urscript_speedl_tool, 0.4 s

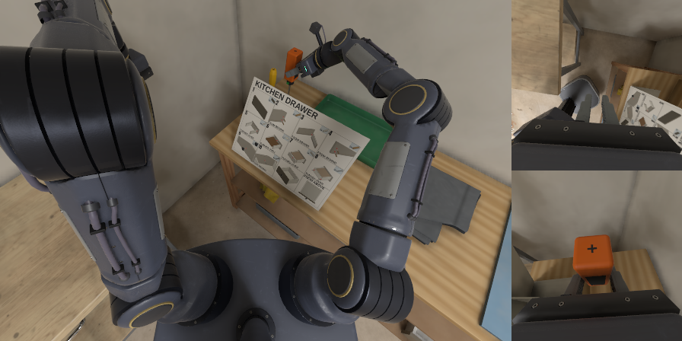R 138 513 721, -55 69 48, 66 1 75, 42. L -281 391 402, 0 100 0, 58 0 81, 18. Base. Head 0 60. Camera 746, 0 87 50, 100 0 0

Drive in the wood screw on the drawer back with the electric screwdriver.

speedl(in_tool([0.006, -0.062, -0.206, -0.06, -0.01, 0.05]), a=5) # right
rq_move(182) # right
speedl(in_tool([0.000, 0.000, 0.000, 0.00, 0.00, 0.00]), a=5) # left
rq_move(212) # left
set_base([0.000, 0.000, 0.000])
set_head([0.00, 0.00])
